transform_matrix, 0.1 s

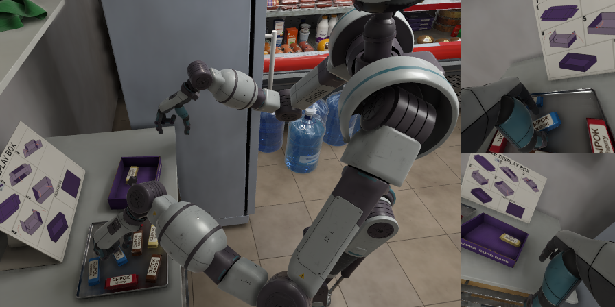R 671 -175 139, -2 10 -99, 100 8 -1, 56, tips 22 6 153, 21 110 155, 9 54 93. L 725 321 37, 12 -12 -99, -71 -71 0, 24, tips 21 -27 153, 22 -89 154, 9 -54 92. Base. Camera 276 881 948, 12 -75 -65, -99 -15 -1
right matrix: -0.080 0.997 -0.021 0.671 0.992 0.082 0.101 -0.175 0.102 -0.013 -0.995 0.139; gripper: 0.056; thumb: 0.022 0.006 0.153; index: 0.021 0.110 0.155; middle: 0.009 0.054 0.093
left matrix: 0.696 -0.708 0.119 0.725 -0.699 -0.706 -0.117 0.321 0.167 -0.001 -0.986 0.037; gripper: 0.024; thumb: 0.021 -0.027 0.153; index: 0.022 -0.089 0.154; middle: 0.009 -0.054 0.092
base: 0.000 0.000 0.000

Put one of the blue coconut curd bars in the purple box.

right matrix: -0.081 0.997 -0.020 0.670 0.991 0.082 0.101 -0.175 0.102 -0.012 -0.995 0.140; index: 0.021 0.111 0.155; middle: 0.008 0.054 0.093
left matrix: 0.693 -0.710 0.121 0.725 -0.700 -0.704 -0.119 0.322 0.169 -0.002 -0.986 0.026; gripper: 0.023; thumb: 0.022 -0.027 0.153; middle: 0.009 -0.054 0.093
